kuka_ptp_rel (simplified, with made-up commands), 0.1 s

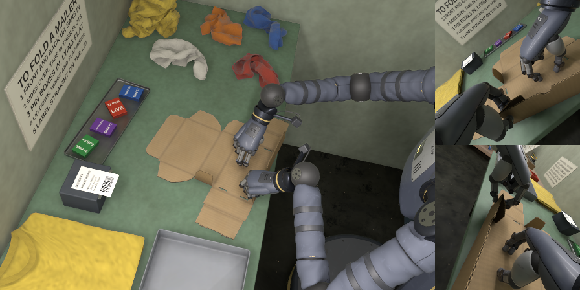R joints 45 21 -50 82 66 -69 -37, 548 -32 17, 1 -2 -100, 23 97 -1, 33, tips 14 23 124, 23 70 125, 6 72 125, -10 40 65, -22 39 59. L joints 32 31 -55 119 10 -89 64, 485 94 44, 5 -5 -100, -100 -5 -5, 6, tips 13 -39 120, 23 -63 123, 6 -58 120, -10 -41 57, -21 -41 52. Torso joints 690. Base. Camera 398 848 1246, 17 -58 -80, -92 -37 7

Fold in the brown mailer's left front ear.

R: PTP_REL {A1 -0.02, A2 0.04, A3 0.00, A4 0.11, A5 -0.03, A6 -0.01, A7 0.06}
R: GRIP(34.2)
L: PTP_REL {A1 -0.09, A2 -0.19, A3 -0.13, A4 0.19, A5 -0.25, A6 -0.27, A7 0.14}
L: GRIP(0.0)
L: SET_index({index_x 0.0, index_y 1.7, index_z 0.2})
L: SET_middle({middle_x 0.1, middle_y 1.7, middle_z -0.7})
L: SET_ring({ring_x -1.0, ring_y -0.7, ring_z -0.4})
